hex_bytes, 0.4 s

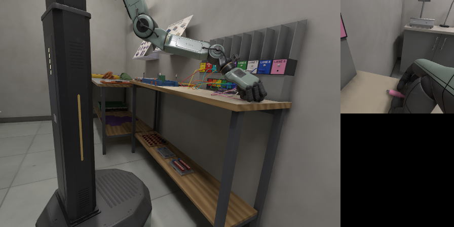R 366 86 711, 46 86 20, 40 0 -91, 9, tips 23 36 128, 24 76 130, 8 52 90, -13 48 80. Base. Camera 934, 2 23 97, 100 -7 0

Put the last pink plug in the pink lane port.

80080A7DE800800800FBF7FC8377F68057A47F9800800800800800800800800800
